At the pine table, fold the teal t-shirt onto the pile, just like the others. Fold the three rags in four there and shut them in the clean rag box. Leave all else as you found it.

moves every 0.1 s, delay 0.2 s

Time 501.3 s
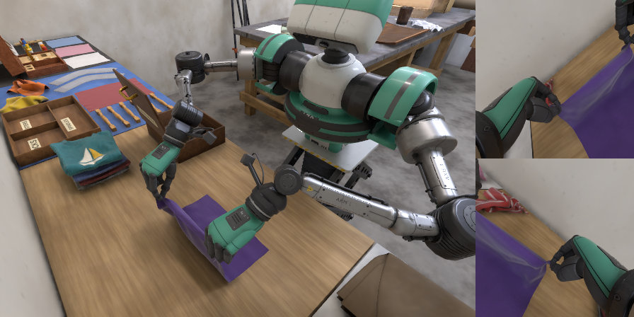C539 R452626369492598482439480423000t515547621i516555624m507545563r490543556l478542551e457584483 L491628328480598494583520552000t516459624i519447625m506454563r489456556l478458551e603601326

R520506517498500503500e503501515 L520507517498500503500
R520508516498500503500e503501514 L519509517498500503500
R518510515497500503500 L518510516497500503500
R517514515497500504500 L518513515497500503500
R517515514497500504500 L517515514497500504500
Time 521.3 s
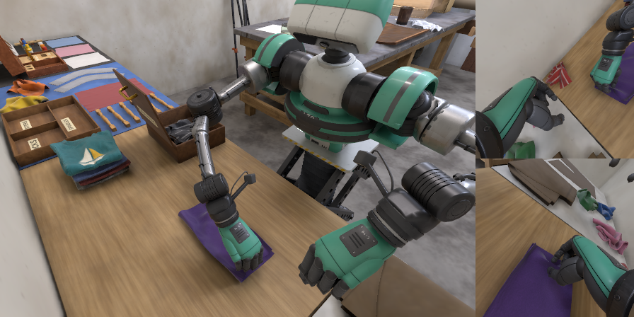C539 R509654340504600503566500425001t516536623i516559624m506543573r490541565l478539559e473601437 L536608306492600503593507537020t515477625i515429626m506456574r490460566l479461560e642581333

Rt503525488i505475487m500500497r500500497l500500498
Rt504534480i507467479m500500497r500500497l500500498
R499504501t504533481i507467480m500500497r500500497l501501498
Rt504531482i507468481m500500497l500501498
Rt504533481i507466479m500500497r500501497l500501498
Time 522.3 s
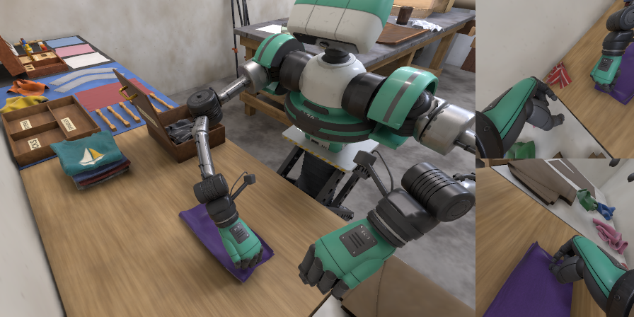C539 R509654340504600503566499425000t516543622i517555624m507545563r490542556l478542551e474601437 L536608306492600503593507537020t515477625i515429626m506456574r490460566l479461560e642581333

Rt506536477
hold
hold
R500503501
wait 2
R499501501
R499498501
R499493501
R499489501
R499487501
R499487501
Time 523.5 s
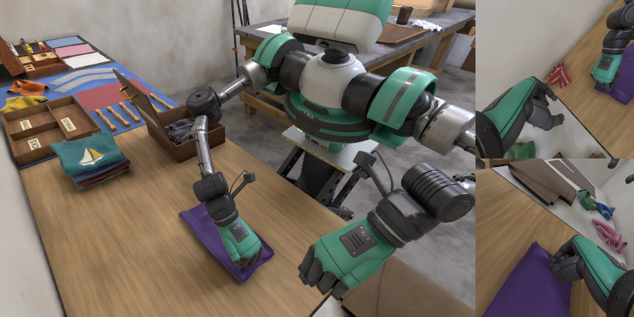C539 R508653340504600503566500425000t516543622i517555624m507545563r489543556l478542551e473600438 L536608306492600503593507537020t515477625i515429626m506456574r490460566l479461560e642581333

R499489501
R499493501
hold
R500498500
hold
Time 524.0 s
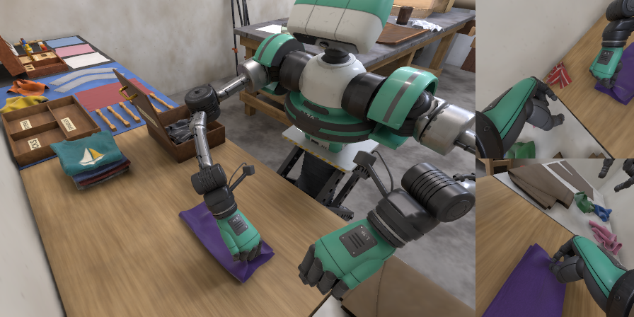C539 R508648340504600503566500425000t516543622i517555624m507545563r489543556l478542551e472598438 L536608306492600503593507537020t515477625i515429626m506456574r490460566l479461560e642581333

hold
hold
R502506499502500501500t505535479
R503511497503500503500t504527486i506470484m500500502r500499502l500499501
R504511496504500504500t501508497i502488496m500499504r501498507l501499502
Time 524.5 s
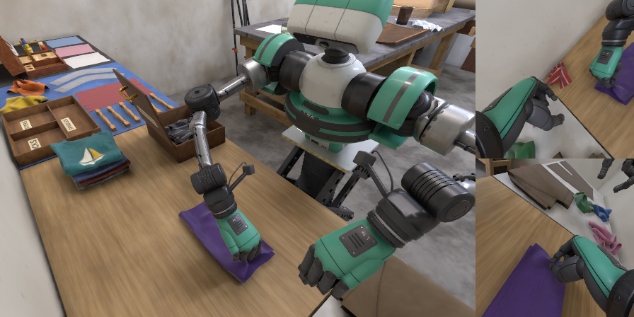C539 R508647340504600504566500425000t516543622i517555624m507545563r489543556l478542551e472598438 L536608306492600503593507537020t515477625i515429626m506456574r490460566l479461560e642581333

R504508496504500503500t500492502i499504501m500499509r500499506l501498507
R503505497503500502500t500489502i499507501m500499505r500499503
R502502497502500502500i498506501r500500502
R501500498t500492501i499507500m499500502r500500502l500499502
R502500498501500501500t500497500i500503500r500500502l500500501
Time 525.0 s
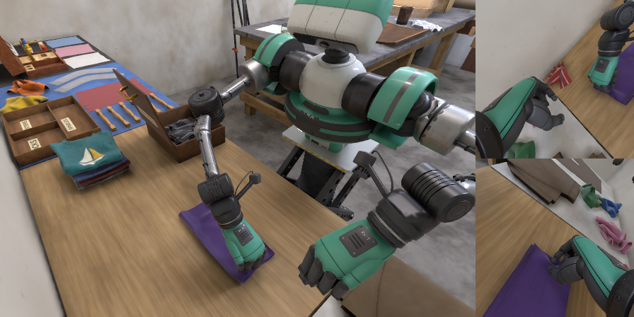C539 R510652339499599510566508426002t515534624i516560625m507544570r490541562l479540558e476598433 L536608306492600503593507537020t515477625i515429626m506456574r490460566l479461560e642581333

R502500498t500496500i500505500m500500502r500500502l500500501
R502499498i500503500m500500502r500500502
R503496496499500500500t500495500i500505500m500500502
R504493495498500499500t500497500i500503500
R503489497497500498500t500495500i499504500
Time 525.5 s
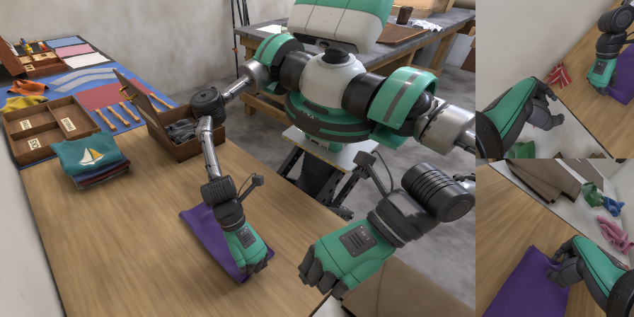C539 R510652337498599511566510426012t515528624i516566625m506544573r490541565l478539559e477597431 L536608306492600503593507537020t515477625i515429626m506456574r490460566l479461560e642581333

R500486501496500497500t500497500
R495486507496500496500t500496500i500503500e489496513
R491489511496500496500t500498500i500502500
R491495511
R494502509
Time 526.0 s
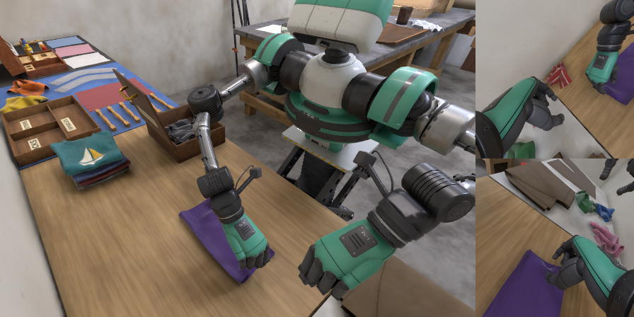C539 R510646338502600505566502425020t515522624i515571625m506544574r490541566l478539559e475596434 L536608306491600503593507537020t515477625i515429626m506456574r490460566l479461560e642581333

R497503504
hold
R500500500
hold
R500500501
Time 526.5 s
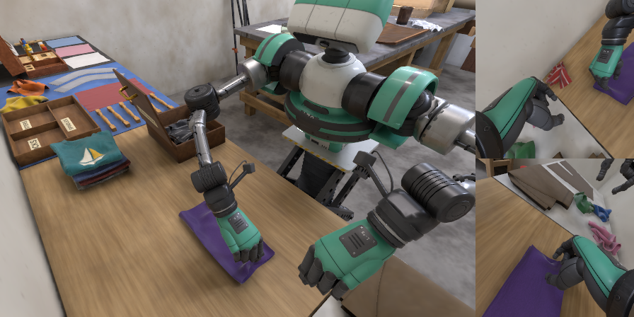C539 R508646340504600504567500425021t515522624i515572625m506544574r490541566l478539559e472597438 L536608306492600503593507537020t515477625i515429626m506456574r490460566l479461560e642581333

R500504501
R500508500
R500510500499500499500
R500510500
R500510501
R500510501499500500500
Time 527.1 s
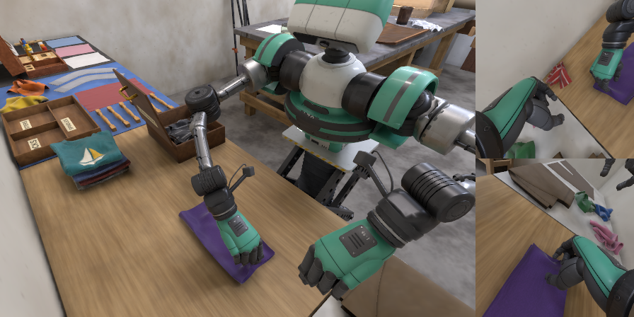C539 R508649341505600503567499425021t515522624i515572625m506544574r490541566l478539559e472598438 L536608306492600503593507537020t515477625i515429626m506456574r490460566l479461560e642581333

hold
R500502500
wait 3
R500501500
R500502501
R500503501
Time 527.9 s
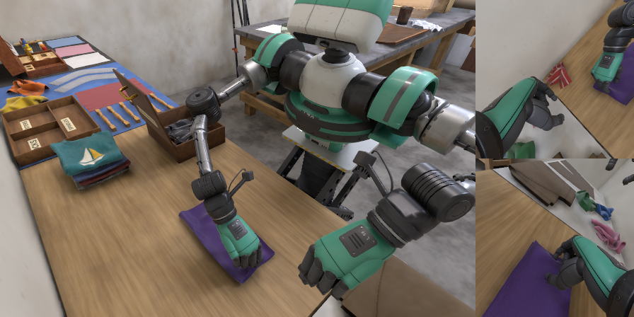C539 R508653341505600502567499425021t515522624i515572625m506544574r490541566l478539559e473600439 L536608306492600503593507537020t515477625i515429626m506456574r490460566l479461560e642581333

R500504500
R501504500
R501504500
hold
R500504501
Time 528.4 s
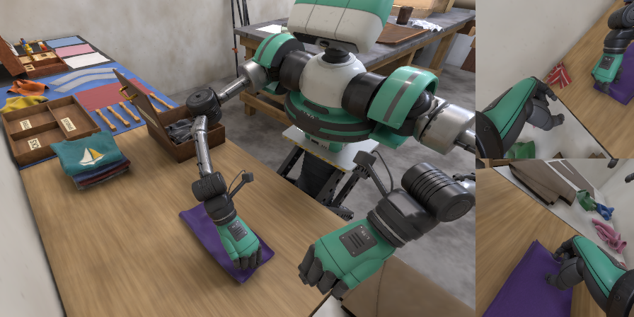C539 R508654341505600502566498425022t515521624i515572625m506544574r490541566l478539559e473601439 L536608306492600503593507537020t515477625i515429626m506456574r490460566l479461560e642581333

hold
Rt500501501i500501501
hold
hold
Ri499502500
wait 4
R500504500
R500503500501500500500t500500499
hold
hold
